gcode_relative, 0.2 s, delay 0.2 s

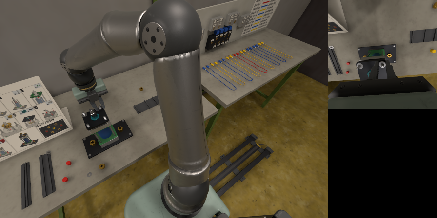R 482 138 199, 0 0 -100, 1 -100 0, 19. Base. Camera -3 110 678, 53 -33 -78, -53 -85 0

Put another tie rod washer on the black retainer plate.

G91 G1 X0.6 Y-0.4 Z0.5 A-0.2 B0.0 C0.0 S33.7
